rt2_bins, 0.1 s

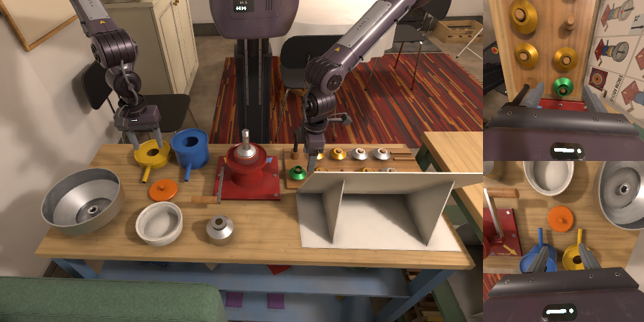R 462 -335 169, 0 1 -100, 6 -100 -1, 60. L 459 155 85, 0 0 -100, 100 -5 0, 76. Base. Camera 1072 -38 691, -71 -2 -70, 1 100 -4

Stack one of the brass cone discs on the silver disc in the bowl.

0 128 128 128 128 128 128 116 128 139 124 128 128 128 78 128 128 128
